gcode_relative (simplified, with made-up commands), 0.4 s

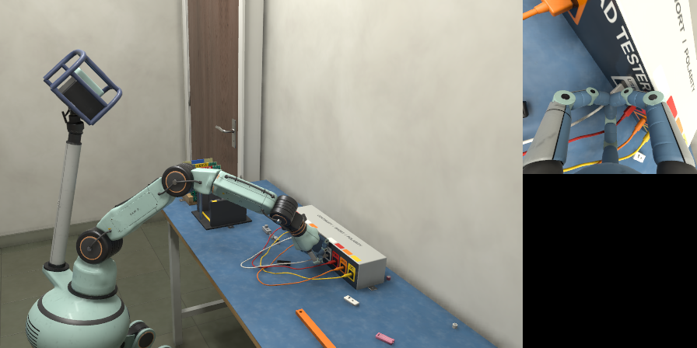R 540 -511 841, 59 -14 -80, 14 -95 28, 0, tips 0 -8 134, 5 3 132, -7 6 134. Base. Camera -594 -1482 1669, 62 70 -34, 75 -66 2

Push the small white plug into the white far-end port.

G91 G1 X0.0 Y0.0 Z0.0 A0.0 B0.0 C0.0 S14.4
M100 (thumb) 0.0 -29.4 18.0
M100 (index) 33.1 18.9 27.0
M100 (middle) -33.0 18.7 28.0
